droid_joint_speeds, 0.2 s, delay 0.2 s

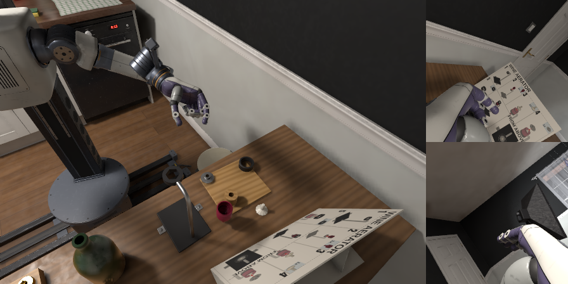R joints 83 17 -50 125 11 -70 130, 469 90 611, 35 94 5, 84 -33 43, 96, tips 15 -12 123, 21 106 124, 4 106 125, -13 107 122, -28 104 102. L joints -7 57 38 124 27 -74 119, 505 552 349, 93 -11 -34, -8 -99 11, 32, tips 15 -14 125, 15 -79 125, 6 -43 74, -10 -40 66, -21 -39 59. Torso joints 645. Camera 962 463 780, -64 21 -74, 29 96 2

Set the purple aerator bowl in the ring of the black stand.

[0.00, 0.00, 0.00, 0.00, 0.00, 0.00, 0.00, 0.00, 0.000, 0.000, 0.000, 0.000, 0.000, 0.000, 0.000, 0.000, 0.000, 0.000, 0.000, 0.000, 0.000, 0.000, 0.000, 0.06, 0.22, -0.58, -0.57, -0.01, 0.43, -0.22, 0.43, 0.000, 0.000, 0.000, 0.000, 0.000, 0.000, 0.000, 0.000, 0.000, 0.000, 0.000, 0.000, 0.000, 0.000, 0.000, -0.001]
